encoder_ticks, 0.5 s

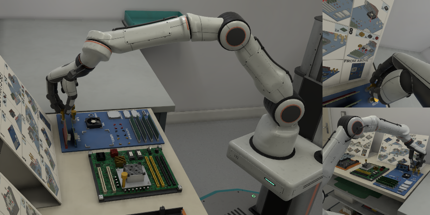R joints 30 37 68 -44 56 34, 695 -432 67, -4 0 -100, 42 -91 -2, 7, tips 22 52 177, 34 82 178, 9 79 178, -15 61 79, -31 60 72. Torso joints 357. Base. Camera 1209 690 791, -56 -66 -49, -80 60 11
2384,2473,2825,1549,2690,2437,7,22,52,177,34,82,178,9,79,178,-15,61,79,-31,60,72,357,0,0,2048

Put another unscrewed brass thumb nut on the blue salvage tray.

2384,2477,2830,1550,2680,2444,0,23,65,173,32,74,176,9,73,175,-15,62,79,-30,59,72,357,0,0,2048
